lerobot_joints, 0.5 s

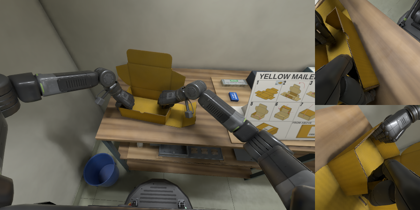R joints 45 24 -51 87 66 -59 -51, 506 -25 839, 28 6 -96, 6 100 8, 0, tips 17 43 123, 18 58 127, 5 52 124, -13 50 120, -27 52 109. L joints 86 40 -107 86 104 -57 -57, 468 189 840, 4 30 -95, 9 95 30, 7, tips 14 -29 123, 16 -58 124, 7 -45 63, -10 -44 54, -22 -41 51. Torso joints 316. Base. Head 2 50. Camera 75 2 1401, 62 2 -79, 3 -100 0
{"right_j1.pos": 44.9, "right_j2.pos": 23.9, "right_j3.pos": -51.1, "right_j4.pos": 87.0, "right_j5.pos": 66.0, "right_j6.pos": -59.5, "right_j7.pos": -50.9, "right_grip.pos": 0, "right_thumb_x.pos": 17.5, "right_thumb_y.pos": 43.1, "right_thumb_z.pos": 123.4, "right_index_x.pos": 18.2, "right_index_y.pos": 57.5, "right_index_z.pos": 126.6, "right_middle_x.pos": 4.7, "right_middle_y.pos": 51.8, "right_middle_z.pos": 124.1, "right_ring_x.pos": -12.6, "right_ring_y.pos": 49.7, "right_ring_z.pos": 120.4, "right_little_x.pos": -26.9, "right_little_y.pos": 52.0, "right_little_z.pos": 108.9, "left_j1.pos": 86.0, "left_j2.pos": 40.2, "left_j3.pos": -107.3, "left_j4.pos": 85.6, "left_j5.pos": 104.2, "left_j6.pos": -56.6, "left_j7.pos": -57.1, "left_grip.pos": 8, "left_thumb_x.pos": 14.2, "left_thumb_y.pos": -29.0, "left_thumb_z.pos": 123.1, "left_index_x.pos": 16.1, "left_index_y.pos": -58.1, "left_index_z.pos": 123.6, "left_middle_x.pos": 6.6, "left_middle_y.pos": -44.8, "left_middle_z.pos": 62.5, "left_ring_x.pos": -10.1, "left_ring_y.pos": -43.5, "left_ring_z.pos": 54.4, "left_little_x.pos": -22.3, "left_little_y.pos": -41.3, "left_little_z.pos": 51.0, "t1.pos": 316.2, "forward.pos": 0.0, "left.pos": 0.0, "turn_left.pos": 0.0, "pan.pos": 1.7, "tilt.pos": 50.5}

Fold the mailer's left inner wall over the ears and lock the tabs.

{"right_j1.pos": 44.4, "right_j2.pos": 23.5, "right_j3.pos": -52.2, "right_j4.pos": 85.0, "right_j5.pos": 65.6, "right_j6.pos": -59.9, "right_j7.pos": -51.9, "right_grip.pos": 0, "right_thumb_x.pos": 17.7, "right_thumb_y.pos": 61.8, "right_thumb_z.pos": 115.0, "right_index_x.pos": 20.0, "right_index_y.pos": 39.2, "right_index_z.pos": 120.1, "right_middle_x.pos": 4.9, "right_middle_y.pos": 48.6, "right_middle_z.pos": 123.1, "right_ring_x.pos": -11.9, "right_ring_y.pos": 49.8, "right_ring_z.pos": 120.2, "right_little_x.pos": -26.9, "right_little_y.pos": 52.0, "right_little_z.pos": 108.9, "left_j1.pos": 86.9, "left_j2.pos": 41.7, "left_j3.pos": -104.2, "left_j4.pos": 84.5, "left_j5.pos": 108.1, "left_j6.pos": -60.0, "left_j7.pos": -59.3, "left_grip.pos": 5, "left_thumb_x.pos": 14.9, "left_thumb_y.pos": -33.5, "left_thumb_z.pos": 122.8, "left_index_x.pos": 16.0, "left_index_y.pos": -58.5, "left_index_z.pos": 123.7, "left_middle_x.pos": 6.5, "left_middle_y.pos": -45.2, "left_middle_z.pos": 63.2, "left_ring_x.pos": -10.4, "left_ring_y.pos": -42.7, "left_ring_z.pos": 56.2, "left_little_x.pos": -21.1, "left_little_y.pos": -41.3, "left_little_z.pos": 51.7, "t1.pos": 315.4, "forward.pos": 0.0, "left.pos": 0.0, "turn_left.pos": 0.0, "pan.pos": 1.7, "tilt.pos": 50.4}
